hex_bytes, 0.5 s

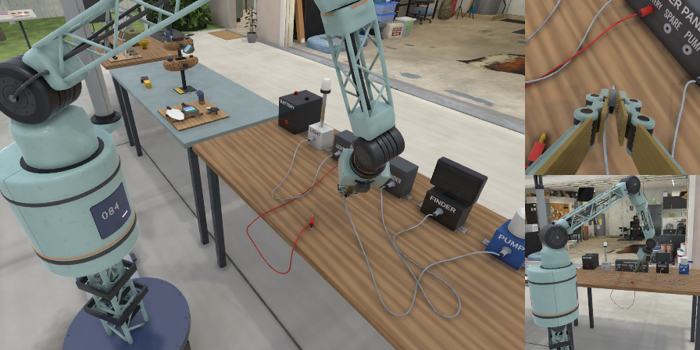R 276 659 857, 2 82 57, 100 1 -5, 11. Base. Camera 742, 0 57 82, 100 0 0

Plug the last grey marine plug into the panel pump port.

9F299891758A803B8DFFF800800800
